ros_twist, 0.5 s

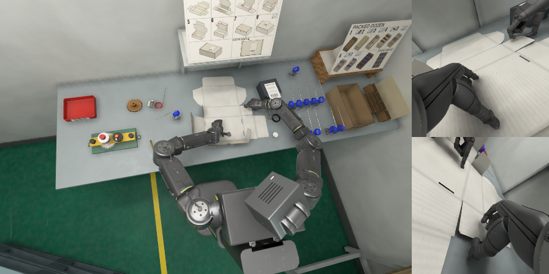R 617 -228 9, 19 10 -98, 37 91 17, 21, tips 13 15 91, 14 61 91, 5 36 63, -8 34 56, -18 33 50. L 507 -27 11, -4 -41 -91, -100 10 0, 61, tips 12 12 103, 13 -88 104, 6 -37 62, -9 -34 56, -18 -33 50. Base. Camera 142 246 1133, 27 -14 -95, -16 -98 9

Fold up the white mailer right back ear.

right_twist: {linear: {x: 0.001, y: 0.018, z: 0.057}, angular: {x: 0.00, y: 0.00, z: 0.00}}
right_gripper: {position: 0.004}
right_thumb: {thumb_x: 0.001, thumb_y: 0.003, thumb_z: -0.002}
right_index: {index_x: 0.000, index_y: 0.000, index_z: 0.000}
right_middle: {middle_x: 0.000, middle_y: 0.000, middle_z: 0.000}
right_ring: {ring_x: 0.000, ring_y: 0.000, ring_z: 0.000}
right_little: {little_x: 0.000, little_y: 0.000, little_z: 0.000}
left_twist: {linear: {x: 0.000, y: 0.000, z: 0.000}, angular: {x: 0.00, y: 0.00, z: 0.00}}
left_gripper: {position: 0.046}
left_thumb: {thumb_x: 0.003, thumb_y: -0.001, thumb_z: 0.001}
left_index: {index_x: 0.000, index_y: -0.007, index_z: -0.003}
left_middle: {middle_x: 0.000, middle_y: 0.000, middle_z: 0.000}
left_ring: {ring_x: 0.000, ring_y: 0.000, ring_z: 0.000}
left_little: {little_x: 0.000, little_y: 0.000, little_z: 0.000}
cmd_vel: {linear: {x: 0.000, y: 0.000}, angular: {z: 0.000}}
